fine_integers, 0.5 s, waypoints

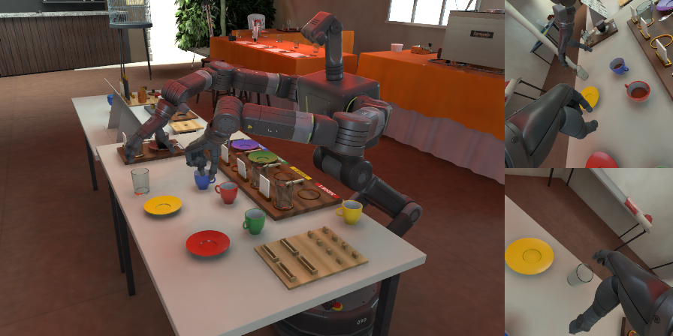R 707 -86 121, 0 1 -100, 99 14 0, 96, tips 15 -25 116, 22 119 116, 4 120 117, -12 120 114, -28 115 94. L 619 183 154, 0 0 -100, -36 93 0, 8, tips 15 -30 125, 15 -63 126, 6 -44 74, -10 -40 66, -22 -39 60. Base. Camera 976 1143 622, -42 -81 -40, -89 46 1
70683,-8623,12131,-20510,-23704,-21,9600,1529,-2515,11552,2157,11919,11551,372,11961,11697,-1219,12009,11357,-2793,11505,9420,61941,18264,15368,-5742,30869,-68,846,1505,-3006,12457,1539,-6332,12571,648,-4372,7382,-1010,-4023,6583,-2162,-3864,5955,0,0,0

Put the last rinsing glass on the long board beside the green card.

75318,-8301,10197,-22176,-22308,98,9600,1480,-2572,11484,2151,11975,11479,376,11964,11691,-1236,11930,11349,-2812,11642,9347,61970,18291,15405,-5738,30863,-81,845,1505,-2993,12468,1505,-6379,12571,642,-4380,7309,-1016,-4040,6575,-2140,-3860,5966,-1,1,-1
